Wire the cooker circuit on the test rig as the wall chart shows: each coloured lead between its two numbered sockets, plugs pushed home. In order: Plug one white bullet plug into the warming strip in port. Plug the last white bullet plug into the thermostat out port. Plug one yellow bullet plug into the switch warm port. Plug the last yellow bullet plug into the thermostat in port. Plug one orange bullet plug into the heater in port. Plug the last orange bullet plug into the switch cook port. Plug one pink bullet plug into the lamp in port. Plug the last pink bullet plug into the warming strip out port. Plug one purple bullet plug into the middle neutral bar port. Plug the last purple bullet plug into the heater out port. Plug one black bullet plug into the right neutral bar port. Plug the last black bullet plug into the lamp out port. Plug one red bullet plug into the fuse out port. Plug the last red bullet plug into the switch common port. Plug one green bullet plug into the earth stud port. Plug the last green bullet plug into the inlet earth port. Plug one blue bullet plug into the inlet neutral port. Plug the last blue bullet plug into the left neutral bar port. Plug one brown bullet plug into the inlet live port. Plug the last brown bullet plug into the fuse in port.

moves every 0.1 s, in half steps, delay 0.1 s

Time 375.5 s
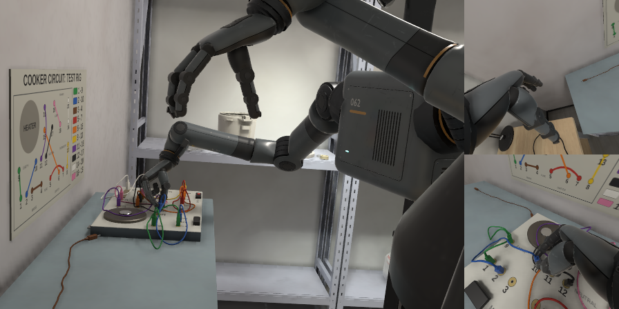C511 R457604595529587459407515466000t513537623i524556624m506545563r486543556e552562610 L498516421500600501594500535096t517513622i529394623m506393625r482393621e588512382

R495508507502500500500
hold
R498508502
hold
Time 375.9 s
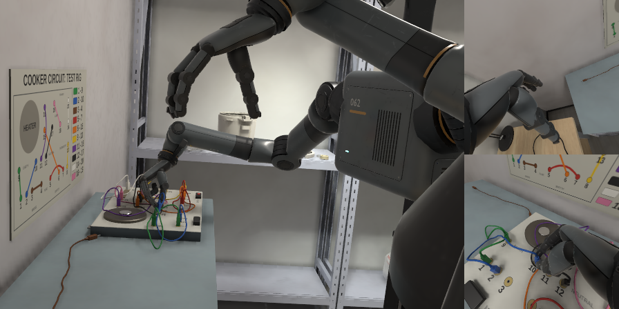C511 R455605596529587460407516467000t513537623i524555624m506545563r486543556e551562610 L498516420500600501594500535096t517513622i529394623m506393625r482393621e588512382

hold
R498506498505500495500
R497506496511500490500
R496504499
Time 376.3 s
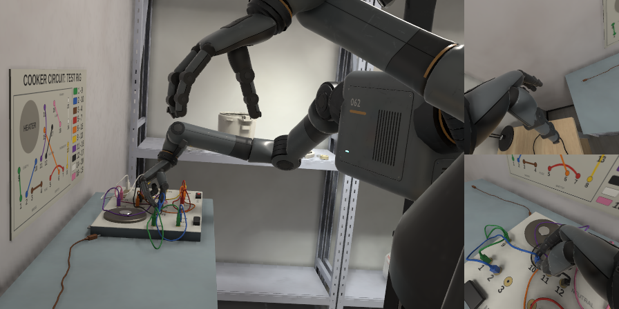C511 R455605596530587461407517467000t513537623i524555624m506545563r486543556e550562610 L498516421500600501594500535096t517513622i529394623m506393625r482393621e588512382

R498506500
R500506500
hold
hold
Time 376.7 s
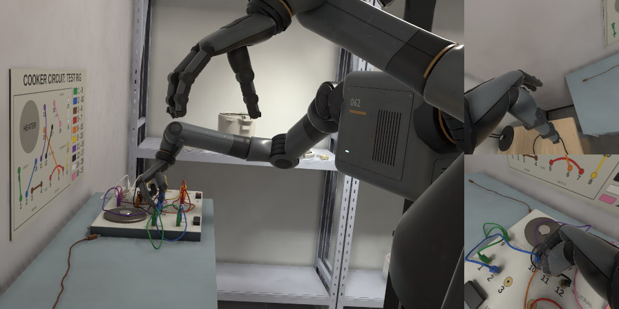C511 R455606595533587464408521467000t512537623i524555624m506545563r486543556e549561610 L498516420500600501594500535096t517513622i529394623m506393625r482393621e588512382

hold
R498502502502500498500t507525490i498477488
R498500502t507527489i498475487
R498504500502500498500t508527488i498475486
